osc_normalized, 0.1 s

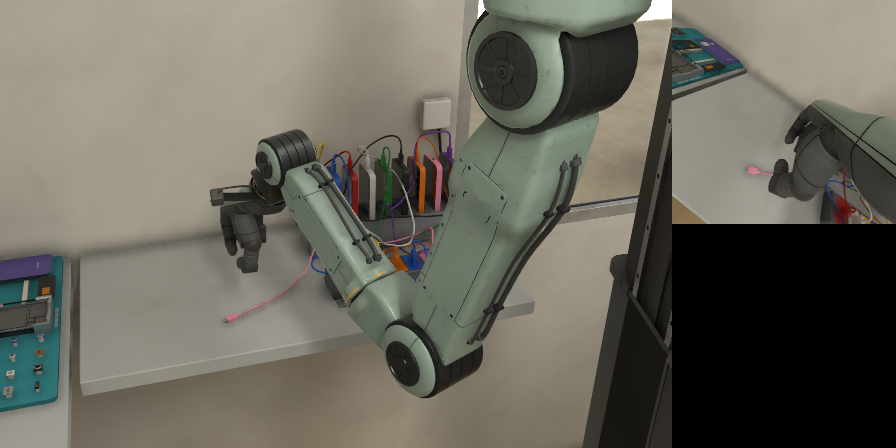R 424 -438 952, 11 5 -99, 39 -92 0, 17, tips 22 31 129, 23 82 131, 8 52 90, -14 49 80. Camera 285 672 1612, -2 -88 -47, -100 2 -1

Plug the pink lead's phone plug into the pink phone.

[0.001, 0.000, -0.067, 0.000, 0.000, 0.000, 0.70, 0.000, 0.000, 0.000, 0.000, 0.000, 0.000, 0.000, 0.000, 0.000, 0.000, 0.000, 0.000]
